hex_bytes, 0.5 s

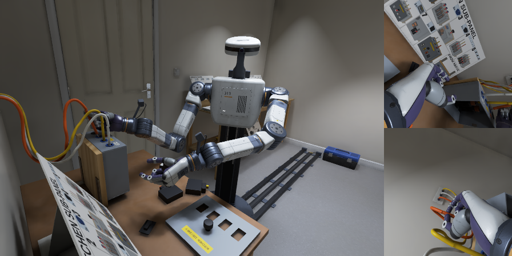R -371 186 661, -48 -33 -81, -86 0 51, 0, tips 18 37 106, 19 54 109, 7 45 62, -10 43 56, -22 42 51. L -135 336 565, -96 4 28, 24 -39 89, 26, tips 15 -19 125, 15 -75 125, 6 -43 74, -10 -40 66, -22 -39 59. Base. Camera 497, 1 32 95, 100 -4 0

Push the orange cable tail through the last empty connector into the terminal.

7E07C47568036377FFFFA800800800800800800800800800800800800800800800800800800800800800BB2800800800800800800800800800800800800800800800800800800
